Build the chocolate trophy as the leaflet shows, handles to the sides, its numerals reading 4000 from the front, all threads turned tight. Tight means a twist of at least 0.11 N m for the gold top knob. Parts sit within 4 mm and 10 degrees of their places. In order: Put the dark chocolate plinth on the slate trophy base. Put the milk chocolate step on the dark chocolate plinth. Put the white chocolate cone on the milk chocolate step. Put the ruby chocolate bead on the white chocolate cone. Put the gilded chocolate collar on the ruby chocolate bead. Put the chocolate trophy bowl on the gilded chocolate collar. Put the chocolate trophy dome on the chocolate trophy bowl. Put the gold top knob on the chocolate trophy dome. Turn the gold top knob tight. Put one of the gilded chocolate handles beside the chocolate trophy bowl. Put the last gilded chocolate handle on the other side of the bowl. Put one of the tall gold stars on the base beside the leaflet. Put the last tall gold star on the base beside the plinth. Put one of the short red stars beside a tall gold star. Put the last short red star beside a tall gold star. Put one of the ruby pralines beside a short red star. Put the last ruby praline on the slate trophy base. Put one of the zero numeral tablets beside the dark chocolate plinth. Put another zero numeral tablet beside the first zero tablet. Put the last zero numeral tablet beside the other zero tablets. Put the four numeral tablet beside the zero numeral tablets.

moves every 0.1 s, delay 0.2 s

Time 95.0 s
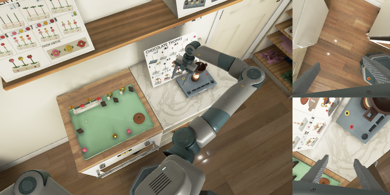C563 R554761413481596480582504443076e628683368 L340752195500600500553500585128e398687256

R454516463501477499493
R455516463501477499500
R455516462500477499493
R455516462500477498500
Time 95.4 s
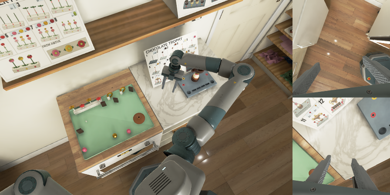C563 R537767401489597479595504469062e620689378 L340752195500600500553500585128e398686256

R455517462499477499493
R456517462499477499500
R457517461499477499494
R456516459498477499500
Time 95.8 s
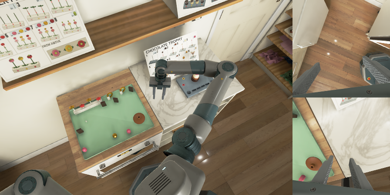C563 R521773388498597477600501497048e606700390 L340752195500600500553500585128e398686256

R456516458498479499500
R456516459498483499500
R459515461499489500500e439532512
R465513467499494500500
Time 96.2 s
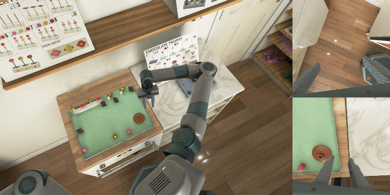C563 R505780375506597476597500525042e585714399 L340752195500600500553500585128e398686256

R473510475
R484505485
hold
R499500497
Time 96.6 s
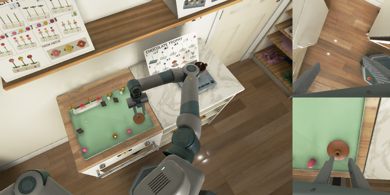C563 R491785363509596475594500534042e567724403 L340752195500600500553500585128e398687257

hold
hold
R501508499
R501516499
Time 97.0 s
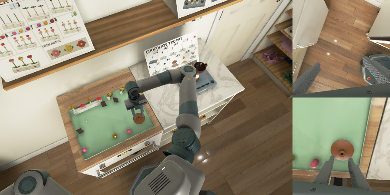C563 R490786362509596475594500534042e565725403 L340752195500600500553500585128e398686256

R501521499501500500500
R500519499
R500513499
hold
